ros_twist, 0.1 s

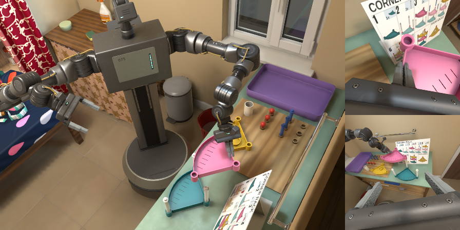R 488 -247 529, 42 74 -53, 87 -49 0, 110. L 664 295 250, 58 -2 -81, -5 -100 -1, 3. Base. Camera 1391 -64 1444, -66 11 -75, 27 96 -10

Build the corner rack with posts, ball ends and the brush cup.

right_twist: {linear: {x: 0.000, y: 0.000, z: 0.000}, angular: {x: 0.00, y: 0.00, z: 0.00}}
right_gripper: {position: 0.110}
left_twist: {linear: {x: 0.019, y: -0.224, z: 0.022}, angular: {x: 0.00, y: 0.00, z: 0.00}}
left_gripper: {position: 0.000}
cmd_vel: {linear: {x: 0.000, y: 0.000}, angular: {z: 0.00}}
